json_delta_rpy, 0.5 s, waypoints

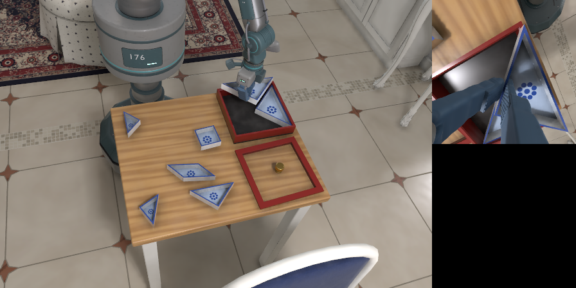R 391 349 66, 0 1 -100, -80 60 1, 2. Base. Camera 1236 44 1007, -56 15 -81, 13 99 9

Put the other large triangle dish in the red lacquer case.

{"arm": {"position": {"x": 0.6, "y": -0.4, "z": -12.1}, "rotation": {"roll": 0.8, "pitch": 0.6, "yaw": 0.0}, "grip": 0.00}}
